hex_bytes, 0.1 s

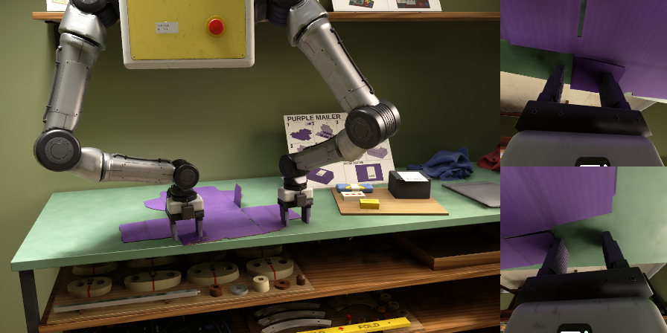R 130 518 1366, 1 100 0, 95 -1 33, 57. L -186 513 1258, 1 100 0, 95 -1 33, 58. Base. Camera 534, 0 25 97, 100 1 0

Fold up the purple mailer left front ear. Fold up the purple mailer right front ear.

8017F17B78008008005C98008008008008008005C9800800800
